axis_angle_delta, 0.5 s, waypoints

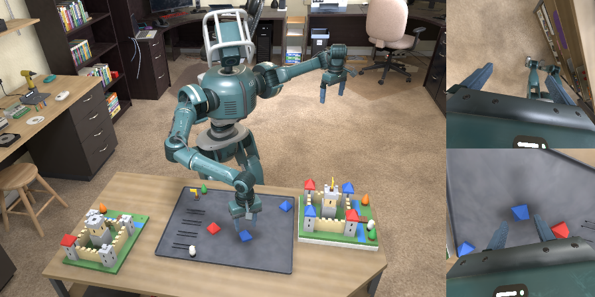R 572 -307 72, 0 0 -100, -25 -97 0, 54. L 358 342 315, 0 0 -100, 0 -100 0, 110. Base. Camera 1262 -794 1006, -71 42 -57, 54 84 -5

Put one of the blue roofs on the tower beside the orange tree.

right position: -0.1 0.0 -3.9
left position: 0.0 0.0 0.0
base: 0.0 0.0 0.0
